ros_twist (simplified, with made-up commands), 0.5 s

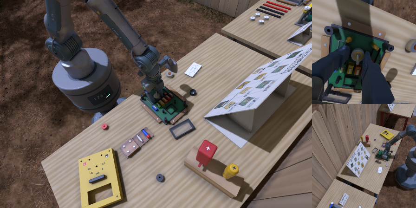R 461 229 22, 0 10 -100, -4 99 10, 38. Base. Camera 892 -25 697, -49 25 -84, 62 78 -13

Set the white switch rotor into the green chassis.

twist: {linear: {x: 0.000, y: 0.004, z: 0.023}, angular: {x: 0.00, y: 0.00, z: 0.00}}
gripper: {position: 0.038}
cmd_vel: {linear: {x: 0.000, y: 0.000}, angular: {z: 0.000}}
